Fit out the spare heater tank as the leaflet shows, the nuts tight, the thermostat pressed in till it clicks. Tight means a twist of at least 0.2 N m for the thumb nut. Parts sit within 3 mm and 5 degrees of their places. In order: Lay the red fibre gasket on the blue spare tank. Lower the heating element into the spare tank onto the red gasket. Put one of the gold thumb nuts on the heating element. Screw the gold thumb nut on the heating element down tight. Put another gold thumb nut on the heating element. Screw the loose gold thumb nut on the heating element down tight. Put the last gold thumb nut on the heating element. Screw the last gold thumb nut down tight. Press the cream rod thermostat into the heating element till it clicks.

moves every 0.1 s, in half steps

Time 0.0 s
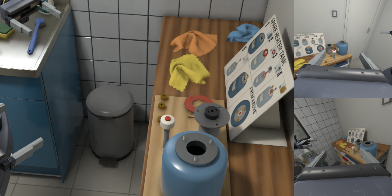C541 R436652399560514579576521438110e329614357 L428658508581517444443502418110e342603489

hold
B504500498
B516499493
B531498487
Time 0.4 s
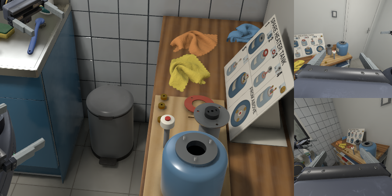C541 R439651398561514578575521437110e331614358 L431657507581517443442502418110e345603489

B545498481
B554497477
B560496475
B557496476
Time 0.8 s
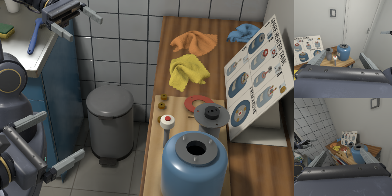C541 R462652392566514574571521433110e349614359 L462658501576517438437502423110e371603490

L496498498 B552497477
B544498481
B532499486
B515499494
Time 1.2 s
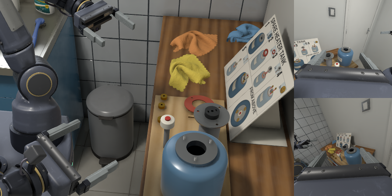C541 R477652387570514570567521429110e363614359 L483658495573518434433501426110e393603488

hold
hold
hold
hold
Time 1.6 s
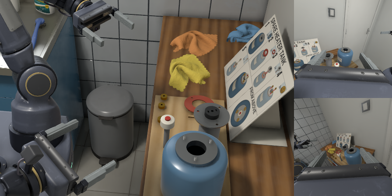C541 R475652387570514570567521429110e364614359 L481658495573517434433502426110e394603488

hold
hold
hold
L507508504502500501460
L517522506501500503460
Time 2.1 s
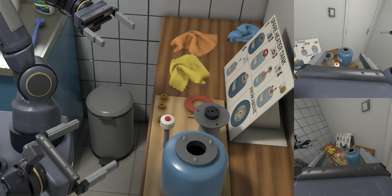C541 R476652386570514570567521429110e364614359 L482658496573518434433502426110e395602488

L531542513502502505460
L544560520505502509500
L556576528506502510460
L562584528508502511465
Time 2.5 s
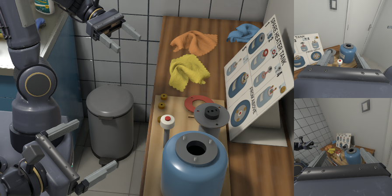C541 R476652387570514570567521429110e364614359 L490670500571523434432500427069e412601498

L565590530507502512500
L565590530507502512500
L564588529508502511500
L564588529508502511500
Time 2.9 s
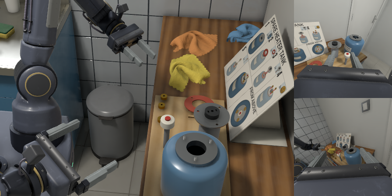C541 R476652387570514570567521429110e364614359 L504689506567533434430498428048e440606508

L563588531508500511500
L563588531508500511500
L564588529507502512500
L564588529507502512500
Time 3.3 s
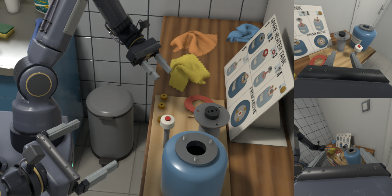C541 R476652387570514570567521429110e364614359 L518708512563542434429496430048e461617514

L563588531508500511500
L563586531506500510500
L561584530508502511500
L559582529508502511500
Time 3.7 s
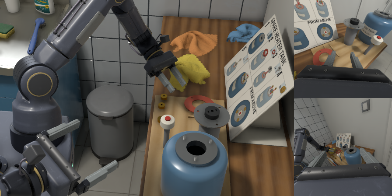C541 R476652387570514570567521429110e364614359 L532727519558550435428494431048e476633518

L552570526506500510500
L539554520505500507500
L523530512
L511514505502500501500
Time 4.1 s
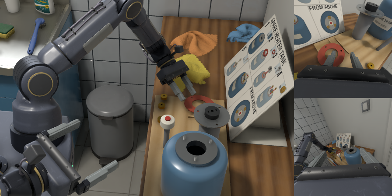C541 R476652387570514570567521429110e364614359 L541740523554555436428492431048e484645520

L503504504
hold
hold
hold
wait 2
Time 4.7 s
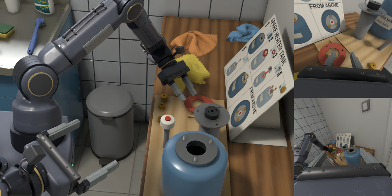C541 R476652387570514570567521429110e364614359 L541740524554555437428492431048e484646520

L497494496
hold
hold
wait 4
L503506495
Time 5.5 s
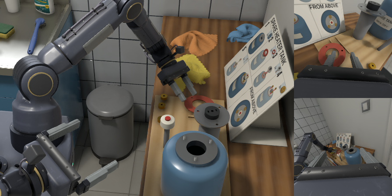C541 R476652387570514570567521429110e364614359 L541740523554555437428492431048e484645520

L505516489502498501500e513512491
L511528483
L515536478
L514530480
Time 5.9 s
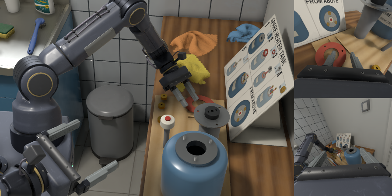C541 R476652387570514570567521429110e364614359 L544746520555556438428492431048e487649519

L509520487500500500476
L504508493
hold
hold
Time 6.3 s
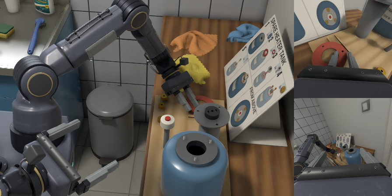C541 R476652387570514570567521429110e364614359 L545749519554556438428492431027e488651518

hold
hold
L498496499500500500497
L498490499
L498480499
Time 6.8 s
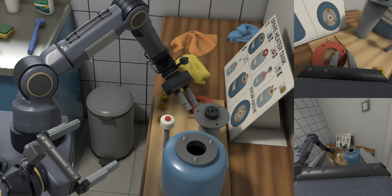C541 R476652387570514570567521429110e364614359 L545747519554556438429492431026e488651518

L498474499
L499470497500498500500
L501464489502492501500
L502456479502484501500
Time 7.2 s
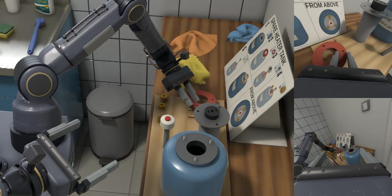C541 R476652387570514570567521429110e364614359 L545741517557557440431492428026e486645516

L506444465502472501500
L508434453504464502500
L507426445505458503500e452402443
L507422441505454503500e441404439
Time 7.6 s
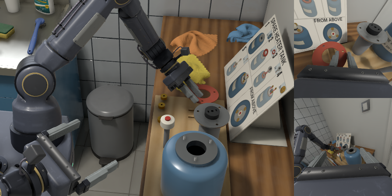C541 R476652387570514570567521429110e364614359 L547727507570559460454494411026e478627507

L506424443504452502500e433414442
L506428443504452502500e435428443
L504442446504454502500e451444427
L502452445504454502500e468456406
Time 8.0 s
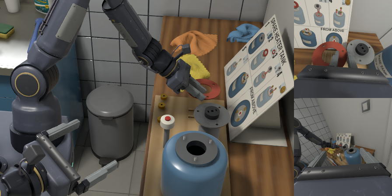C541 R476652387570514570567521429110e364614359 L548713496578561487487496401026e465611494

L502466452504458502500e482470393
L502474456504464502500e491482384
L502482461501466503500e496498351
L503480457502462501500e489520302
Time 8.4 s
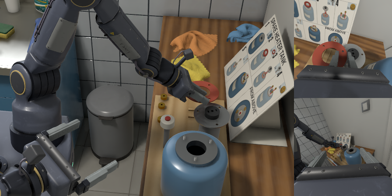C541 R476652387570514570567521429110e364614359 L549709486577563509514497401026e463607469

L503476453503458499500e472542285
L504472446503456499500e457558302
L503472444503454499500
L502474443503450499500
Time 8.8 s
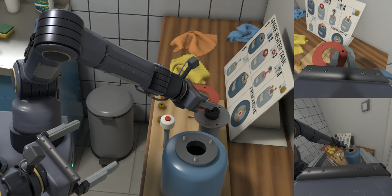C541 R476652386570514570567521429110e364614359 L549703475570562535545499411026e455617430

L499478444503450499500
L498478441503450499500
L495478442502452501500
L495478442502450501500
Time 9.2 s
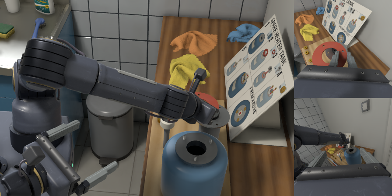C541 R476652386570514570567521429110e364614359 L549698462553561558574500433026e449625417

L494478444502450501500
L494478445500452500500
L493480447500456500500
L492484458500464500500
